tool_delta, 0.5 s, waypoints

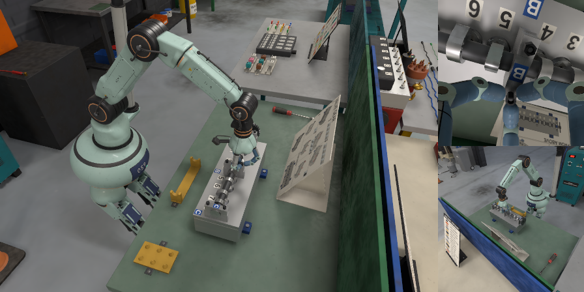R 65 769 765, 0 100 0, 52 0 85, 15, tips 0 -16 132, 13 8 132, -13 8 132. Base. Camera 945, -1 66 75, 100 2 0

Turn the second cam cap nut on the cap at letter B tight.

R500500500500500378490t500504500i495497500m505497500
